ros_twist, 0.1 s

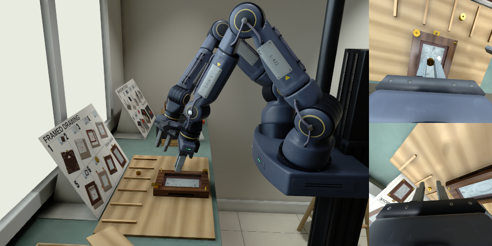R 545 -91 106, 32 7 -95, -82 53 -23, 30. L 467 72 96, 28 -8 -96, 10 -99 12, 18. Base. Camera 422 1007 549, 3 -95 -30, -100 -3 2

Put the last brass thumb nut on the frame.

right_twist: {linear: {x: 0.173, y: 0.135, z: -0.053}, angular: {x: -0.30, y: 0.47, z: 0.87}}
right_gripper: {position: 0.030}
left_twist: {linear: {x: -0.098, y: 0.067, z: 0.001}, angular: {x: -0.23, y: 0.33, z: 1.40}}
left_gripper: {position: 0.000}
cmd_vel: {linear: {x: 0.000, y: 0.000}, angular: {z: 0.00}}
